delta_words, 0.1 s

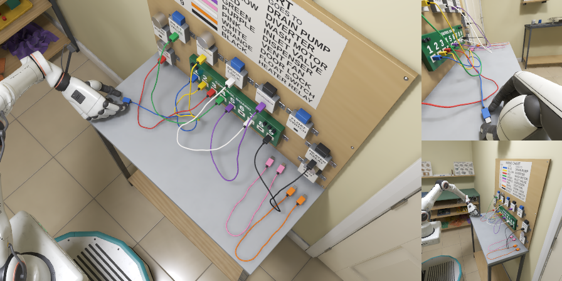R -334 1347 716, 52 78 35, 55 1 -84, 14, tips 22 42 176, 22 93 177, 9 61 103, -14 57 91, -30 55 83. Base. Camera 1368, -1 92 38, 100 1 0

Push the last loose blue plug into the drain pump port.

R left 2 up 10 near 2 close 14t500505499i501493499m500501499r500500499l500501499 B500500500
